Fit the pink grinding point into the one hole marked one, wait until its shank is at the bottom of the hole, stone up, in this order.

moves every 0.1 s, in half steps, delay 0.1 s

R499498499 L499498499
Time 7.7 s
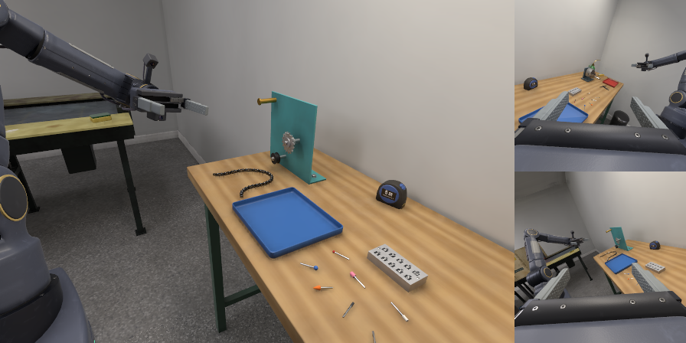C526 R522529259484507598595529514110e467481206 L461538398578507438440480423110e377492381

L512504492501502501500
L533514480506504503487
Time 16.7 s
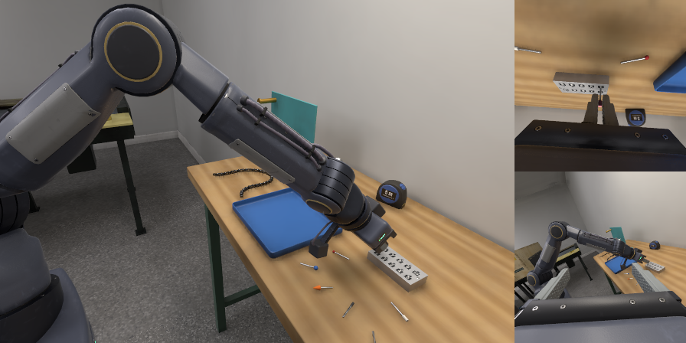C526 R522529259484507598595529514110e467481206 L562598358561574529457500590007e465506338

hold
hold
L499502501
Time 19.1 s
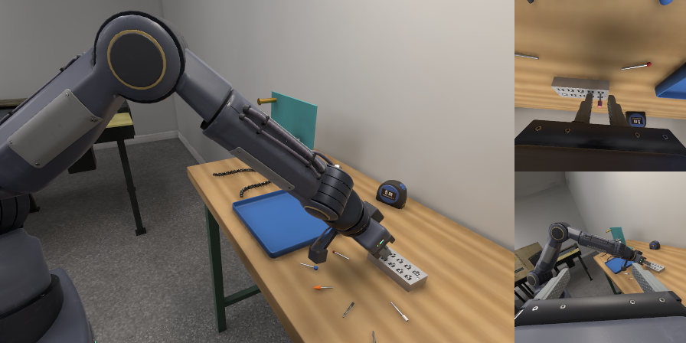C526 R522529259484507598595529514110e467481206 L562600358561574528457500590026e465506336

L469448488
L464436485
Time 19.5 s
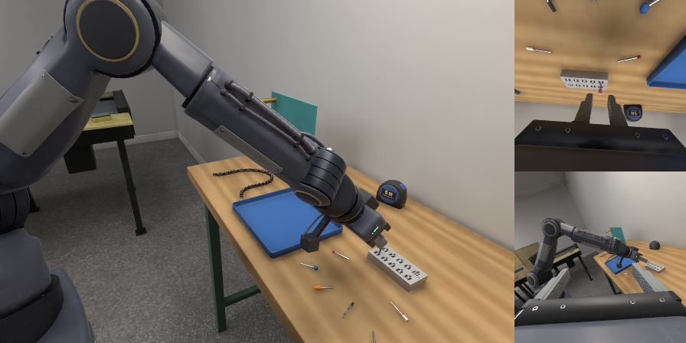C526 R522529259484507598595529514110e467481206 L557590356561574528457501590026e459499336

L468440486
L473450489
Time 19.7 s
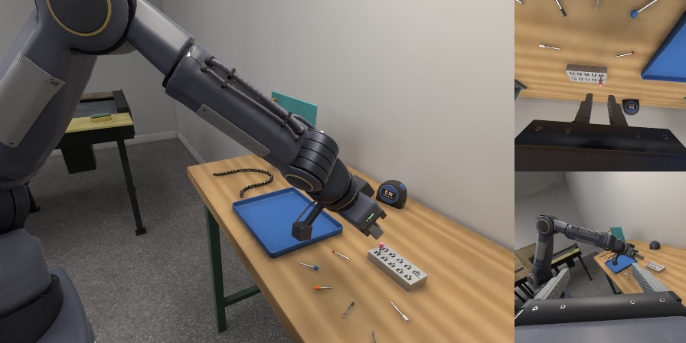C526 R522529259484507598595529514110e467481206 L553581354561574528457500590026e452491336

L479460492
L485472495
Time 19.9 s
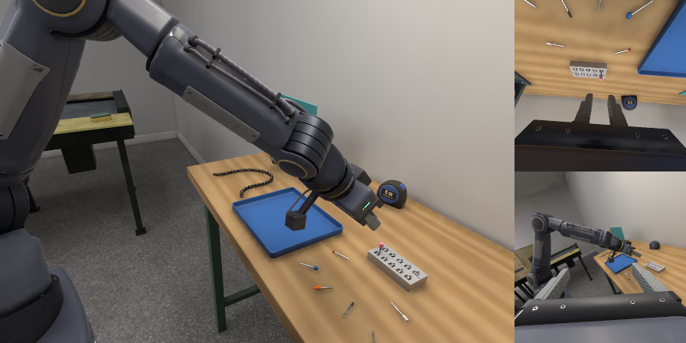C526 R522529259484507598595529514110e467481206 L550577353561574529457501590026e450490336

L490484498
hold
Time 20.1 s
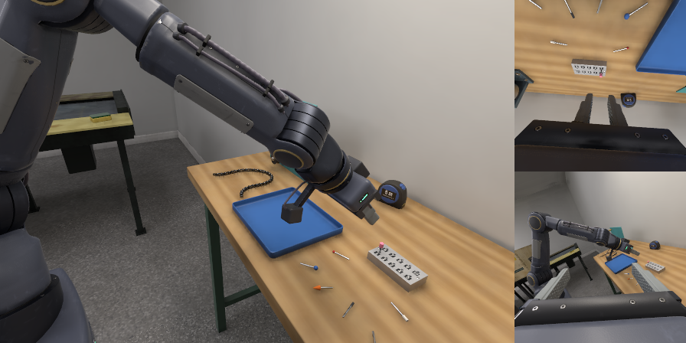C526 R522529259484507598595529514110e467481206 L549574352561574528457500590026e447487337

hold
hold
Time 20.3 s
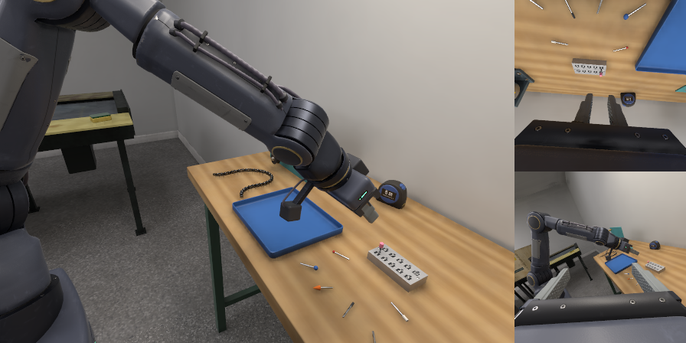C526 R522529259484507598595529514110e467481206 L549574352561574528457500590026e447487337

hold
hold
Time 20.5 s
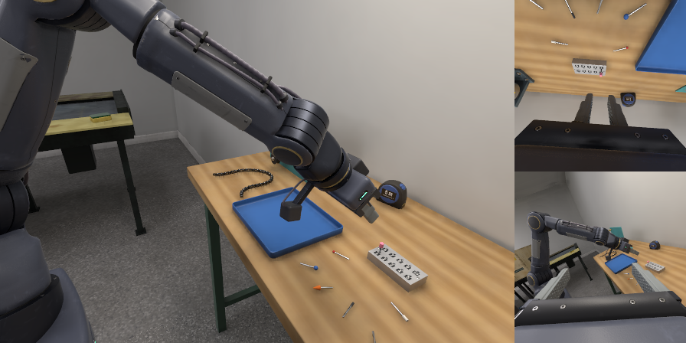C526 R522529259484507598595529514110e467481206 L549574352561574528457500590026e447488337

hold
hold
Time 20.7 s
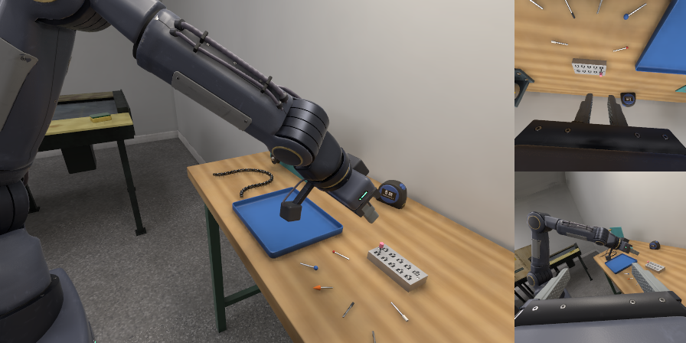C526 R522529259484507598595529514110e467481206 L549574352561574528457500590026e447488337

hold
hold
